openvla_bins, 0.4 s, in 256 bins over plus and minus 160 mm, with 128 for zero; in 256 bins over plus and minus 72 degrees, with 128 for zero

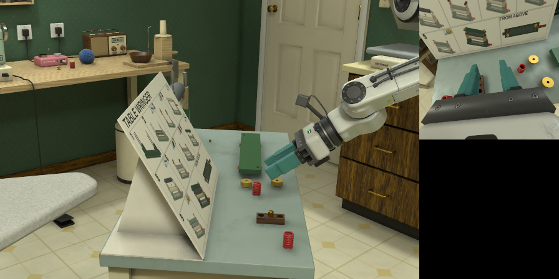R 134 60 1106, -81 52 25, 8 -32 94, 42. Base. Camera 517, 2 -95 -32

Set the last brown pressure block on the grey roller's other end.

158 165 106 128 128 128 114 128 128 128
